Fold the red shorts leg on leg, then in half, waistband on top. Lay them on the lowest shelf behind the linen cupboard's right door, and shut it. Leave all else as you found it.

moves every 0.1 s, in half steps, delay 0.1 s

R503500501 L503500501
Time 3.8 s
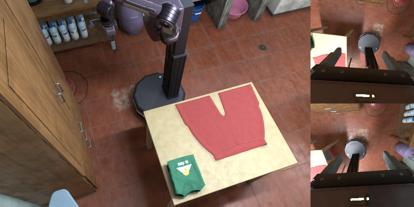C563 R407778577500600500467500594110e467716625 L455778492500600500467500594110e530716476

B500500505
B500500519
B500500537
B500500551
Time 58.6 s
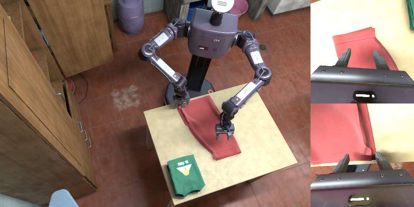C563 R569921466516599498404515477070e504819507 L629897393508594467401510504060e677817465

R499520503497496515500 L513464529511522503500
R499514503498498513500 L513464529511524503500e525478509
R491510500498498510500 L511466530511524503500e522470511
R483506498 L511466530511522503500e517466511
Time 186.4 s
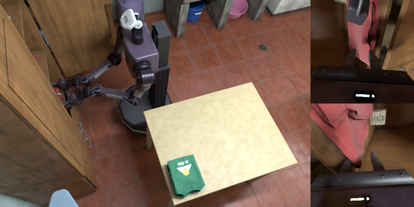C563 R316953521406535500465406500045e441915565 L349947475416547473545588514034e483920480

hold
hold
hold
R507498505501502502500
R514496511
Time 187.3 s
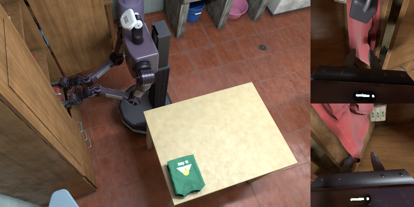C563 R320953524406535503465406501045e445917566 L349947475416547473545588514034e483920480

R527496509498498501500
R529496508
R526496507500496500500
R524494503
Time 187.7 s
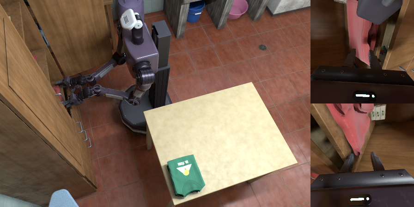C563 R326952525406535502465406501045e450919570 L349947475416547473545588514034e483920480

R523492501500494500500
R523490497500490500500
R522488495502490499500
R522488491502492499500
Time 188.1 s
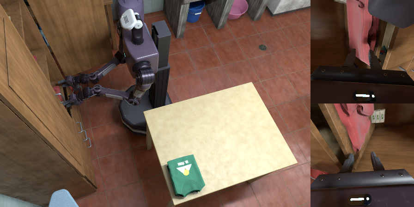C563 R331951525406535496465406499045e455921574 L349947475416547473545588514034e483920480

R520488490499494498500
R516488492499494498500
R509492495
R504496498
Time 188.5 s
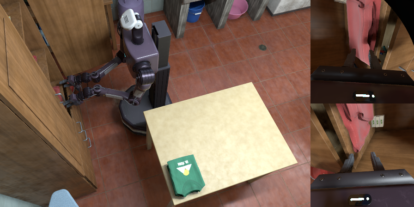C563 R335948523407536492464407497045e458922577 L349947475416547473545588514034e483920480

hold
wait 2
R503492501 L503492501e499494507
R503484501e500484496 L503482501e499484507
R503472501e500472496 L503472501e496472502
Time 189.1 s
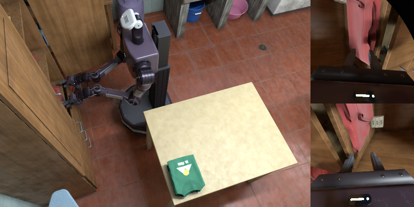C563 R335947523407536492464407497045e458921577 L349946475416547473545588514034e484919481

R500462500e498462496 L502464499e497462499
R500454500e496458497 L502454499e497458499
R502446499e497458499 L502446499e496458500
R503448501e497460499 L503448501e496458500
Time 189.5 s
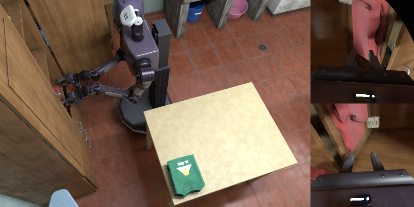C563 R335940523407536492464407497045e458914577 L349938475416547473545588514034e484913481

R503456501e497460499 L501454502e496458500
R501458502e497460499 L500458500e496460500
R500460500e496460497 L502462499e497460499
R502460499e496460497 L502460499e497460499
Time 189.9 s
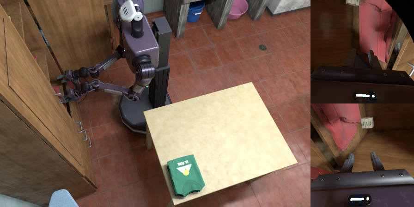C563 R335928523407536492464407497045e458903577 L349927475416547473545588514034e483901480

R502460499e497460499 L503460501e498460501
R503458501e497460499 L503458501e496460502
R501460502e497460499 L503462501e497460499
R503460501e496460497 L502460499e496460500
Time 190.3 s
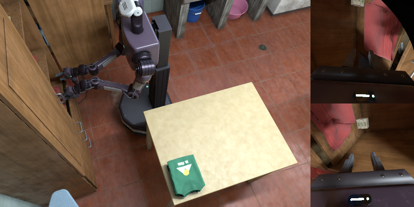C563 R335921523407536492464407497045e458897577 L349919475416547473545588514034e484895481

R502458499e496460497 L502458499e496460500
R502458499e496460497 L501458502e496460500
R503460501e496460497 L503460501e496460500
R503460501e497460499 L502460499e497460499
